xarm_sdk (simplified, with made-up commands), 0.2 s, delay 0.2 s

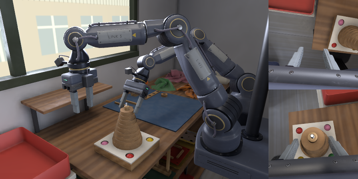R 433 278 209, 3 57 -82, 100 -5 0, 76. L 433 523 308, -1 -1 -100, 4 -100 1, 50. Base. Camera -85 923 591, 57 -75 -34, -80 -60 0
right.set_servo_cartesian([433.3, 278.0, 209.4, 180.0, -34.7, 87.4])
right.set_gripper_position(586)
left.set_servo_cartesian([433.0, 522.5, 308.5, 179.7, 0.4, 2.5])
left.set_gripper_position(384)
base.move(0.0, 0.0, 0.0)

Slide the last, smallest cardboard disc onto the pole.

right.set_servo_cartesian([449.2, 198.7, 220.4, 179.8, -35.6, 84.6])
right.set_gripper_position(524)
left.set_servo_cartesian([432.7, 521.9, 308.9, 179.8, 0.4, 2.5])
